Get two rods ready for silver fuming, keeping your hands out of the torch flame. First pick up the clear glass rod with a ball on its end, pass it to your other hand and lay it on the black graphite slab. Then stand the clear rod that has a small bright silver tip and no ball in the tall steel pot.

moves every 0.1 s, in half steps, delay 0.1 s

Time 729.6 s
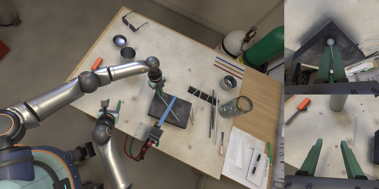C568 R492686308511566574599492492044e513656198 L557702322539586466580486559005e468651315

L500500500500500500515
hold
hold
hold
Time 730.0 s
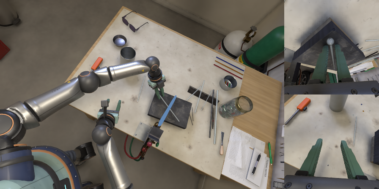C568 R492686308511566574599492492044e513656198 L558701322540586466580486559020e468651315

hold
hold
hold
L486480506504506502500
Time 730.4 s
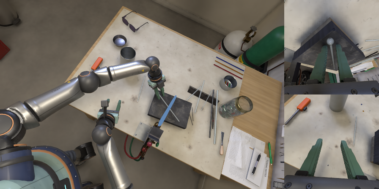C568 R492686308511566574599492492044e513656198 L558701322539586466580486559020e468651315

L470462516508512504500
L454462526514520504500
L440480528518528508503
L438496526518532510500
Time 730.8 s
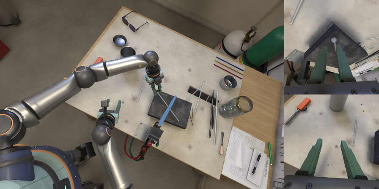C568 R492686308511566574599492492044e513656198 L550695326533589470586484548021e464649319

L442506522518532508504
L446512516518532510500
L450516510518532510504
L458520504518534510500
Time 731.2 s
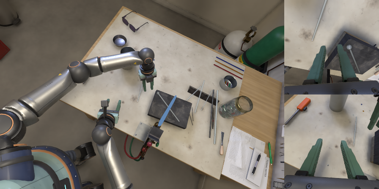C568 R492686308511566574599492492044e513656198 L537697330520595476596485524031e458649324

L462524500518532510505
L468528494518532512500
L474532488516532512500
L480540482516534512500
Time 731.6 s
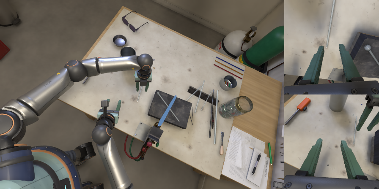C568 R492686308511566574599492492044e513656198 L530702330508599486600491498036e455650326

L486548478514532510500
L494552478510524508500
L498550482506516506500
L500530492504506502500
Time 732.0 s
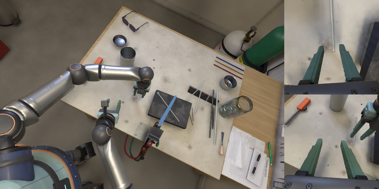C568 R492686308511566574599492492044e513656198 L527713326499600495597500477036e456653324

hold
hold
hold
hold
